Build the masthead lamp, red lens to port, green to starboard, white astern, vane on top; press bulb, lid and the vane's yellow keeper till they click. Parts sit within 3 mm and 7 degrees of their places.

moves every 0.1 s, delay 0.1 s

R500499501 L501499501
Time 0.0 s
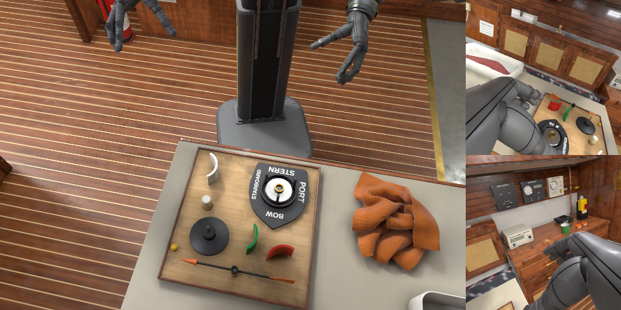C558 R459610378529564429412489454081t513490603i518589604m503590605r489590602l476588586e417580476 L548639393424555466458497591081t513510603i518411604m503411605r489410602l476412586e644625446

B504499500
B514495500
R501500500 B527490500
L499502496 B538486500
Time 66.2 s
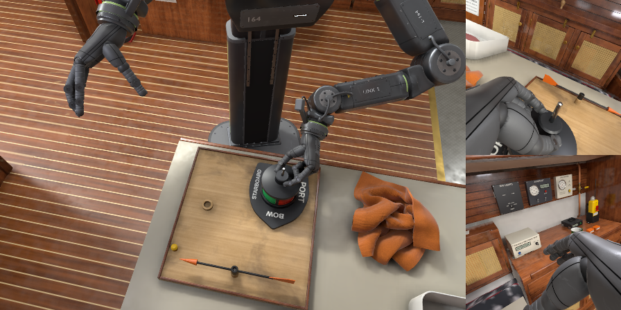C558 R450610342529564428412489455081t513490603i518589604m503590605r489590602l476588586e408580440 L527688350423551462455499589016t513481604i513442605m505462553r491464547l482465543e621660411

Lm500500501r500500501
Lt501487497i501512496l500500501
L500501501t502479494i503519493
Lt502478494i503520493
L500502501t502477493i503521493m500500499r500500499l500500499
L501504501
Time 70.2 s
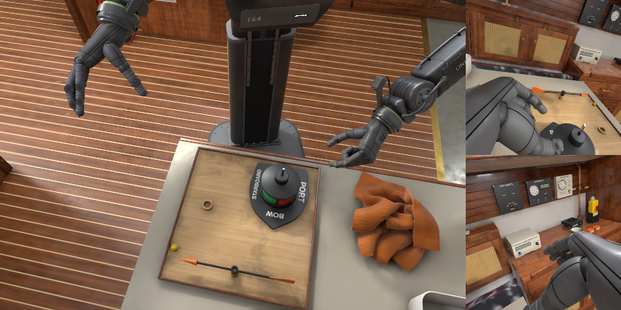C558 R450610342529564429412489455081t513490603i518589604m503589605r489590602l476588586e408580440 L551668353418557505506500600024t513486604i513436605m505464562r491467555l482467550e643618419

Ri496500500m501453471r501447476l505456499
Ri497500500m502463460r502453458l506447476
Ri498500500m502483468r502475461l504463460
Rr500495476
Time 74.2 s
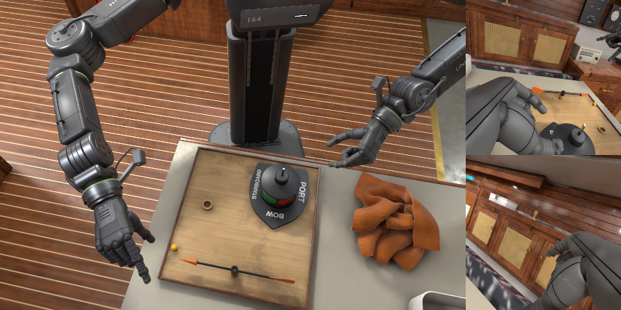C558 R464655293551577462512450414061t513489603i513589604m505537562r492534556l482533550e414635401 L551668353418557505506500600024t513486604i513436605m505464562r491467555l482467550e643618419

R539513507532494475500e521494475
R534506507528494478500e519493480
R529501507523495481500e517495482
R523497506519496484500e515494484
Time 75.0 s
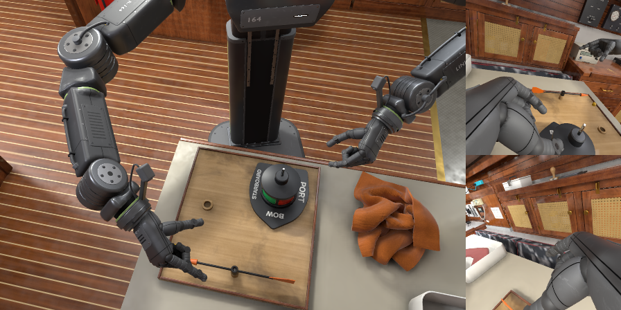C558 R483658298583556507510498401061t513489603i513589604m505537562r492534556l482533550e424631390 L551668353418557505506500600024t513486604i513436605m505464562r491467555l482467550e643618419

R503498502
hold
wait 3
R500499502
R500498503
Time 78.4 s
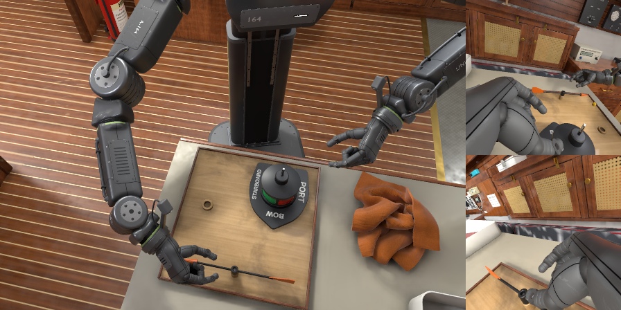C558 R487690298584554509511500401015t513520604i513558605m505537562r492534555l482533550e434649389 L552668353418557505506500600024t513486604i513436605m505464562r491467555l482467550e643618419

R524514504
R525517504500500501500
R521519504
R515518503t500503500i500499500
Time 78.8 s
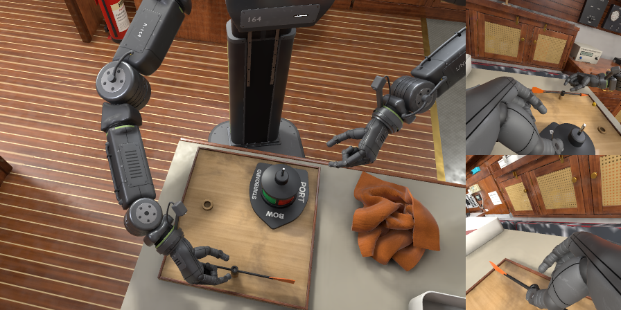C558 R493694299584554510511500401015t513520604i513558605m505537562r492534555l482533550e437652388 L552668353418557505506500600024t513486604i513436605m505464562r491467555l482467550e643618419

R509516502t500505500i500496500
R505513502t500505500
R502508501t500504500i500496500
Rt500504500i500496500
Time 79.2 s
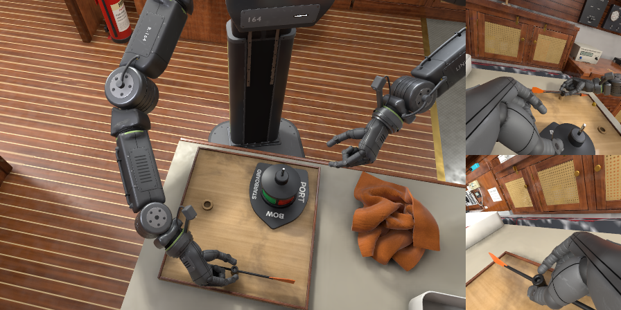C558 R497701300583554510511500401009t513524604i513555605m505537562r492534555l482533550e441655388 L552668353418557505506500600024t513486604i513436605m505464562r491467555l482467550e643618419

Rt500504500i500496500
R500500502t500504500i500496500
Rt499499500i500496500
Rt500503499i500497499
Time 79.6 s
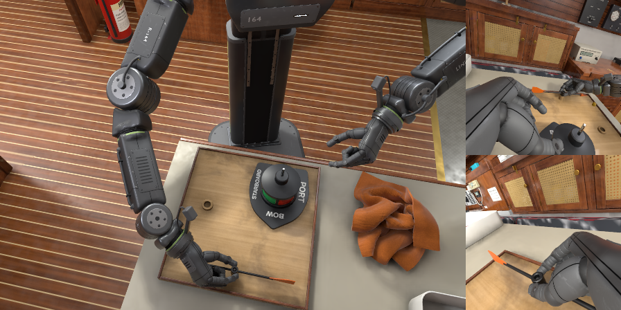C558 R497701300583554509511500401005t513527605i513552606m505537562r492534555l482533550e442655388 L552668353418557505506500600024t513486604i513436605m505464562r491467555l482467550e643618419

Rt500508497i501492497m500500498r500500498l500500499
Rt501513496i502490496m500500497l501500498
Rr500500497
Ri502490497m500500497l501500498
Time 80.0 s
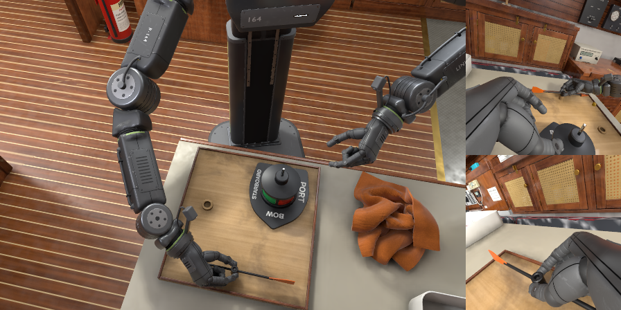C558 R497702300583554510511500401003t513528604i513550605m505537560r492534554l482533549e442656388 L552668353418557505506500600024t513486604i513436605m505464562r491467555l482467550e643618419

Rm500500497r500500498l500500498
Rr500500498l500500498
hold
Ri501489496m500500497r500500498l500500498
R500492501
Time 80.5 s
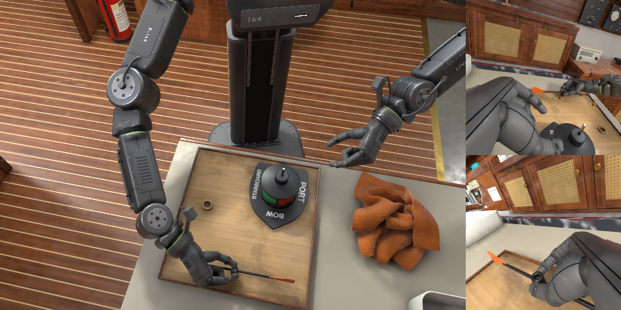C558 R497702300583554510511500401003t513528604i514551605m505537557r492533551l482533546e442656388 L552668353418557505506500600024t513486604i513436605m505464562r491467555l482467550e643618419

R500481501t501510497i501491497r500500498l500501498
R503468506t501509497m500500498r500501498
R508458516m500501498
R515455528i501492497l500501499e463469509
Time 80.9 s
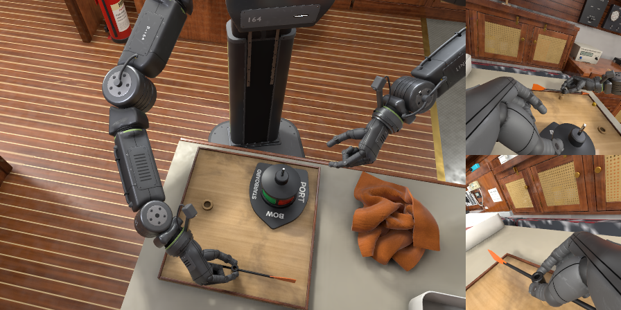C558 R497699300583554510511500401003t513528604i513550605m505537554r492533549l482534544e439653388 L552668353418557505506500600024t513486604i513436605m505464562r491467555l482467550e643618419

R521457540r500501499e462462510
R526462549t501509498e466458510
R530468554
R532472556r499501499
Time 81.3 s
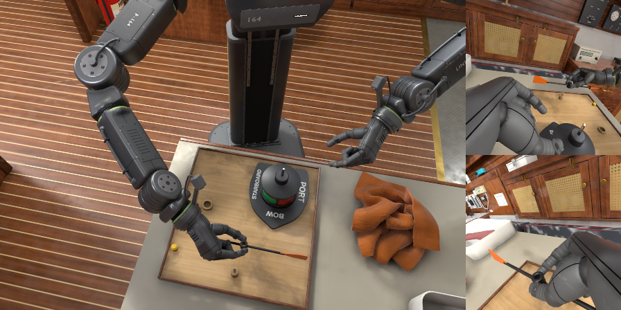C558 R503683310583555509511500401004t513528604i513551605m505538553r492535548l482535543e426641391 L551668353418557505506500600024t513486604i513436605m505464562r491467555l482467550e643618419

R534475558501499499500
R533477559e512415487
R530480558e522419487
R526485555501501501500e526435490
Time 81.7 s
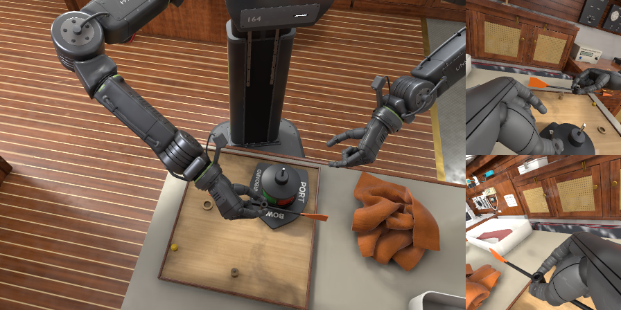C558 R513676326584554509511500401004t513528604i513551605m505538553r491536547l482535543e423619390 L551668353418557505506500600024t513486604i513436605m505464562r491467555l482467550e643618419

R523490549501501501500e525454492
R519498540e522473492
R514506529e515491492
R509508519e508501494
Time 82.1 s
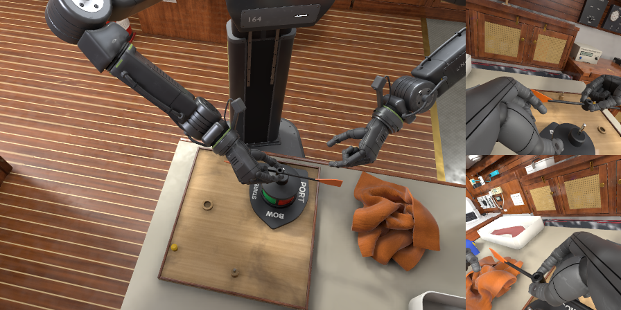C558 R522671345584553509510501401004t513528604i513551605m505538553r491536547l482535543e431601387 L552668353418557505506500600024t513486604i513436605m505464562r491467555l482467550e643618419

R505507510
hold
hold
hold
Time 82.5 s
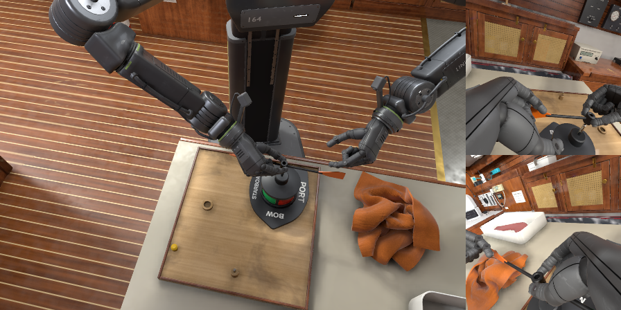C558 R525673350584553509510501401004t513528604i513551605m505538553r491536547l482535543e433601385 L552668353418557505506500600024t513486604i513436605m505464562r491467555l482467550e643618419

R501500501501497502500
R501501501502495502500
R501502501
R500504501501497501500
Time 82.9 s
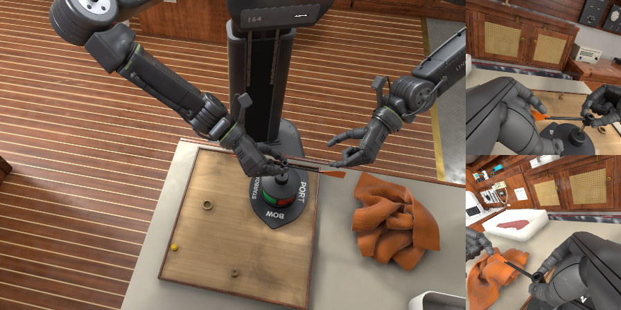C558 R525674350583555513514502401004t513528604i513551605m505538553r491536547l482535543e433601385 L552668353418557505506500600024t513486604i513436605m505464562r491467555l482467550e643618419

R500505501500499501500
R500506501
hold
hold
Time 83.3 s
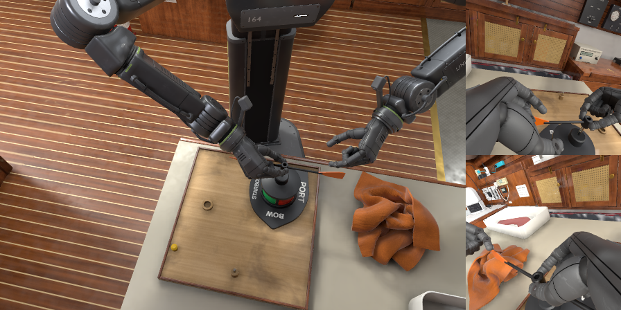C558 R525676350582555514515503401004t513528604i513551605m505538553r491536547l482535543e433602385 L552668353418557505506500600024t513486604i513436605m505464562r491467555l482467550e643618419

hold
hold
R499503501
R500507501
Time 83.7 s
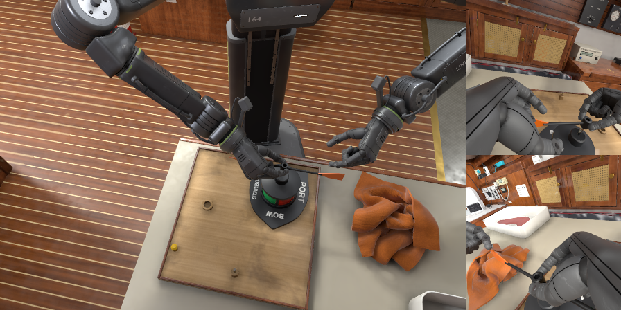C558 R525676350582555514515503401004t513528604i513551605m505538553r491536547l482535543e434603385 L552668353418557505506500600024t513486604i513436605m505464562r491467555l482467550e643618419

R500512501
R500514502e499517497
R500514502e497519498
R500512501t500506498i501494499e496518499
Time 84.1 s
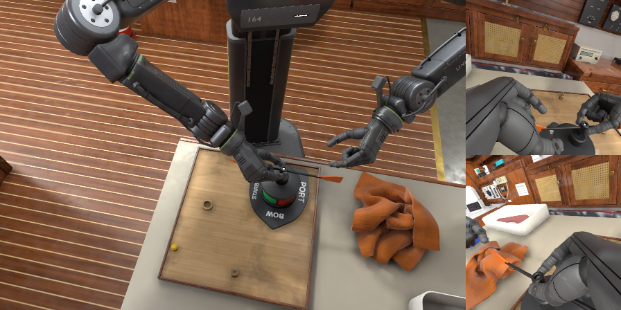C558 R525680350582555514515503401004t513528604i513551605m505538553r491536547l482535543e434606384 L552668353418557505506500600024t513486604i513436605m505464562r491467555l482467550e643618419

R500508501t500502499i500498499
R500505501t500499500i500501500
Rt500499500
Rt500498500i500502500
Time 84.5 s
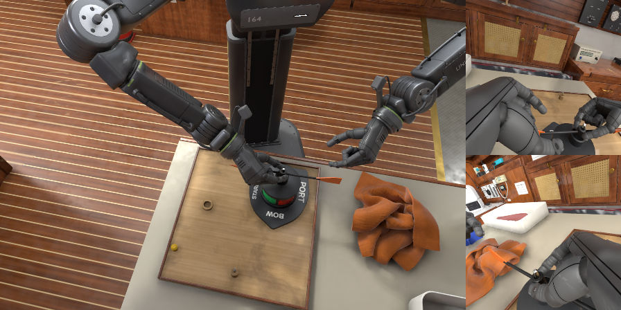C558 R525683350582555514515503401006t513527604i513552605m505538553r491536547l482535543e433610384 L552668353418557505506500600024t513486604i513436605m505464562r491467555l482467550e643618419

Rt500497500i500502500
Rt500497500i500503500
Rt500497500m500500502r500500501l500500501
Rm500500505r501497503l500499503
Ri500501500r500499505l500499502
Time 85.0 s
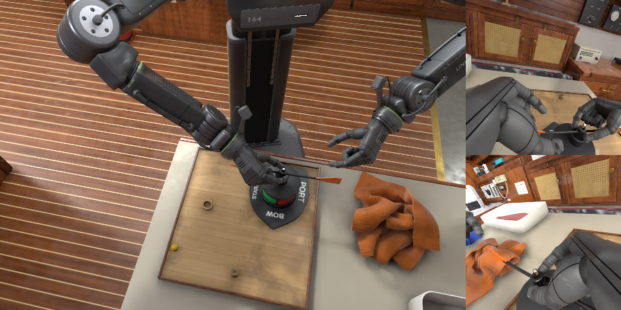C558 R525683350582555514515503401010t513523604i513555605m505538553r491536547l482535543e433611384 L552668353418557505506500600024t513486604i513436605m505464562r491467555l482467550e643618419

Rm500499503r500499503l501498504
R499491501m500500502r500500502l500500503
R499477501m500498504r500500502
R489468496500500501500l500500502
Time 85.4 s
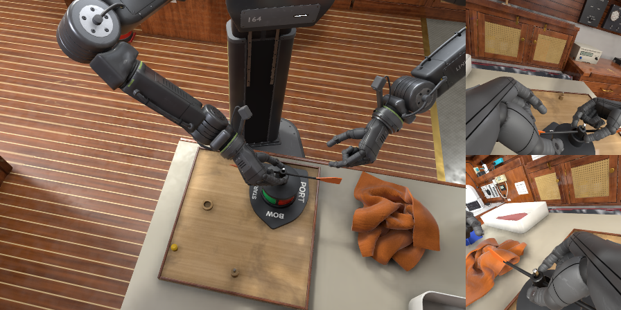C558 R525683350582555514515503401012t513523604i513556605m506537557r491534551l482533547e433610384 L552668353418557505506500600024t513486604i513436605m505464562r491467555l482467550e643618419

R474467488499500503500m500499503r500500502
R458476480499501504500t500498500i500502500r500500502
R447488475498501505500m500501501l501500501
R442500473498501506500r500500502
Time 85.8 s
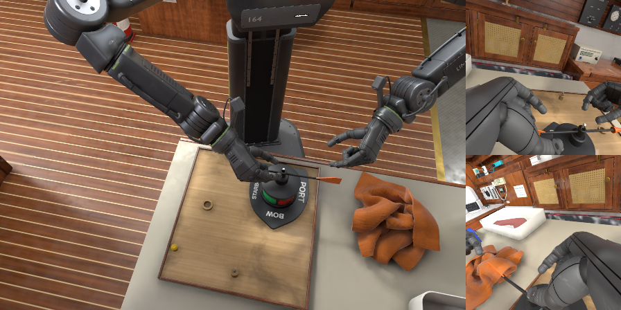C558 R519673346581558514515503401011t513522604i513556605m506536561r492534554l482533549e427603389 L552668353418557505506500600024t513486604i513436605m505464562r491467555l482467550e643618419

R440509472498500506500m500501501
R440514472499500506500
R440517472499501506500
R439519472498502507500
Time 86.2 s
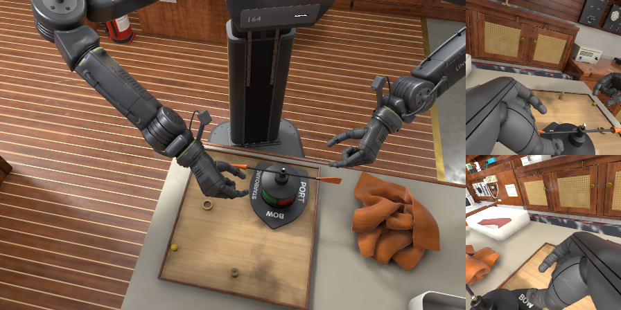C558 R500675337577563512515502401014t512521604i513558605m506537562r492534556l482533550e414613399 L552668353418557505506500600024t513486604i513436605m505464562r491467555l482467550e643618419

R440521473498502507500
R441522473498501506500e496526508
R443523473498501506500e501521501
R445522473498501506500e504521498
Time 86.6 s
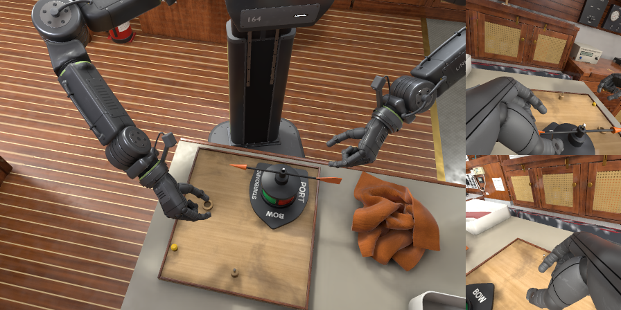C558 R480682327572569510513501401014t512521604i513558605m506537562r492534556l482533550e410625405 L551668353418557505506500600024t513486604i513436605m505464562r491467555l482467550e643618419

R447522474498501506500
R452521477499501505500
R458519480499501505500
R469515486
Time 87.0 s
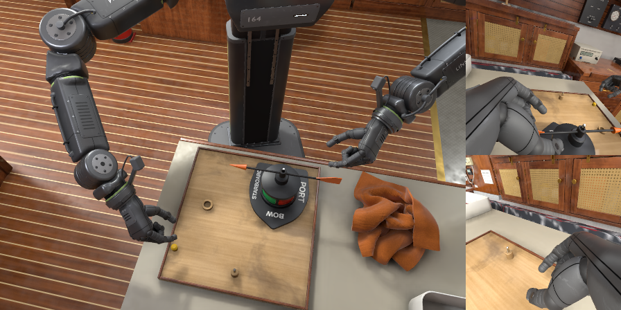C558 R462689318568573509512500401014t512521604i513558605m506537562r492534556l482533550e411632404 L551668353418557505506500600024t513486604i513436605m505464562r491467555l482467550e643618419

R482508492
hold
hold
hold
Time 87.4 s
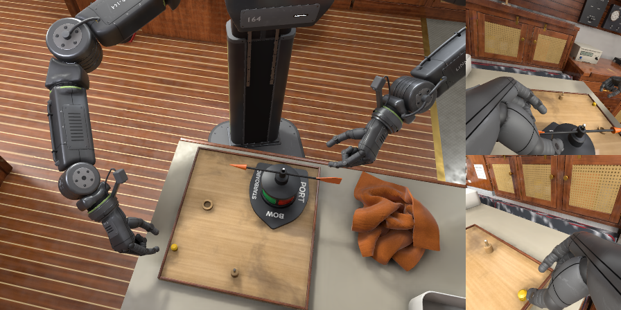C558 R454693314566575508512500401014t512521604i513558605m506537562r492534556l482533550e413635402 L551668353418557505506500600024t513486604i513436605m505464562r491467555l482467550e643618419

hold
hold
hold
R501499500
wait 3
